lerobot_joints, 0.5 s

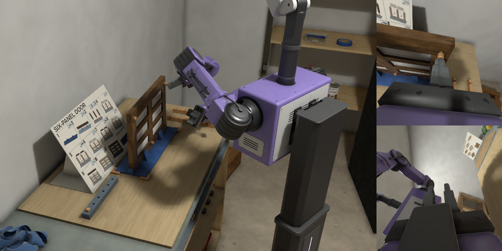R joints 66 16 77 59 48 -105 -18, 445 60 1034, -49 79 36, 10 47 -88, 24. L joints 117 -5 55 78 -81 -95 -37, 637 15 1110, 72 41 -55, 49 -87 0, 0. Torso joints 830. Base. Camera -711 1219 1924, 62 -61 -49, -69 -72 3
{"right_j1.pos": 65.8, "right_j2.pos": 16.4, "right_j3.pos": 77.3, "right_j4.pos": 58.6, "right_j5.pos": 48.2, "right_j6.pos": -105.3, "right_j7.pos": -18.0, "right_grip.pos": 25, "left_j1.pos": 116.6, "left_j2.pos": -4.7, "left_j3.pos": 54.5, "left_j4.pos": 77.9, "left_j5.pos": -81.3, "left_j6.pos": -94.6, "left_j7.pos": -37.2, "left_grip.pos": 0, "t1.pos": 829.8, "forward.pos": 0.0, "left.pos": 0.0, "turn_left.pos": 0.0}

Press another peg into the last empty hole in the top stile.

{"right_j1.pos": 65.6, "right_j2.pos": 15.7, "right_j3.pos": 77.4, "right_j4.pos": 57.3, "right_j5.pos": 48.4, "right_j6.pos": -105.9, "right_j7.pos": -17.4, "right_grip.pos": 25, "left_j1.pos": 115.1, "left_j2.pos": -3.9, "left_j3.pos": 53.7, "left_j4.pos": 74.6, "left_j5.pos": -83.3, "left_j6.pos": -91.8, "left_j7.pos": -41.0, "left_grip.pos": 0, "t1.pos": 829.8, "forward.pos": -0.2, "left.pos": 0.0, "turn_left.pos": 0.0}
